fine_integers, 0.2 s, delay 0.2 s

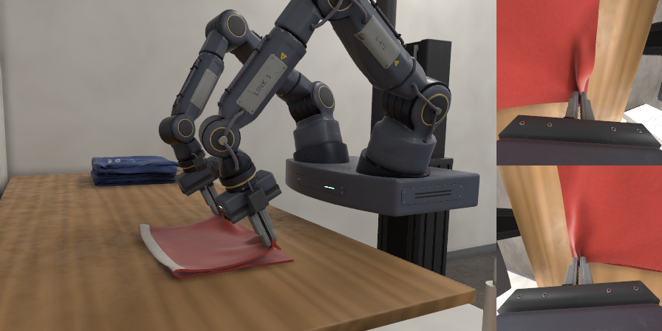R 408 -98 849, -45 1 -89, 89 -1 -45, 4. L 411 185 849, -46 0 -89, -89 1 46, 4. Base. Camera 795 895 1086, -43 -90 -12, -90 43 1
40783,-9796,84875,-19714,-19444,4672,359,41129,18511,84914,19471,-19643,-4781,403,0,0,0

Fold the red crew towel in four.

40776,-9727,83917,-18598,-18346,6160,0,41066,18505,83925,18361,-18596,-6259,0,1,4,1
